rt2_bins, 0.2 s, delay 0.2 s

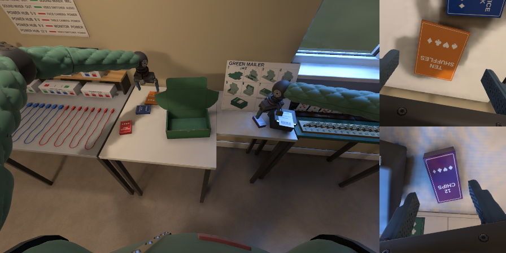R 790 -435 68, 13 4 -99, -24 97 1, 66. L 979 258 116, 13 -1 -99, 13 99 0, 110. Base. Head 0 50. Camera 144 -4 755, 64 0 -77, 0 -100 0

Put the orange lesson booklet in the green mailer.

0 127 128 129 128 128 128 102 127 128 126 128 128 128 0 128 128 128 128 128
